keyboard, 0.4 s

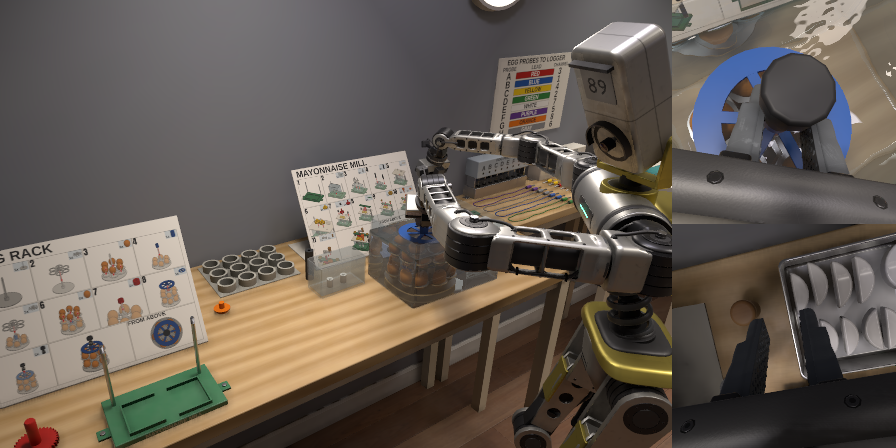R 315 627 1710, -19 94 28, 83 1 55, 25. L 240 551 1248, 8 71 70, 99 0 -12, 25. Base. Camera 1617, 0 41 91, 100 0 0

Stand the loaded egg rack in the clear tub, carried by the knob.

L> f8 x25
